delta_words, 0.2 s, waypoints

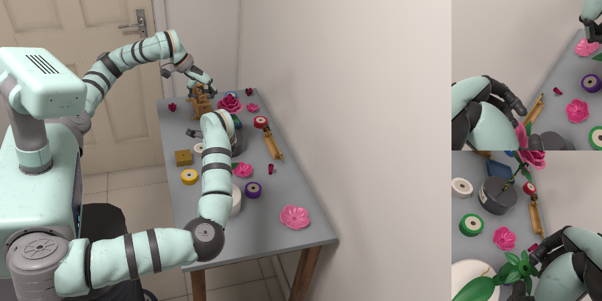R 7 737 784, -8 99 -9, 48 11 87, 7, tips 15 24 91, 15 51 92, 5 37 57. L -68 646 971, -1 100 0, -100 -1 4, 16, tips 14 -20 90, 14 -59 91, 5 -37 62. Base. Camera 1754, 1 67 75, 100 -1 0

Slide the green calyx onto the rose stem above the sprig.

R down 1 cw 8 close 3t500501499i500497499m500500501 L right 0 open 1t500500500m500500499 B500500500
